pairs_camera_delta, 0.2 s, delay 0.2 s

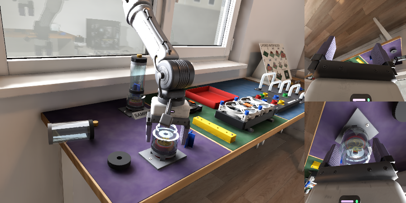R 37 95 601, -11 93 35, -99 -9 -6, 83. L 354 36 223, -10 93 36, -99 -13 6, 94. Base. Camera 360, 10 -93 -36

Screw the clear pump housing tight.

R: position x=-1 y=-1 z=-1 rotation rx=+5.6 ry=-48.9 rz=-18.7 | L: position x=+0 y=+0 z=+0 | base forward=+0 left=+0 turn_left=+0.0
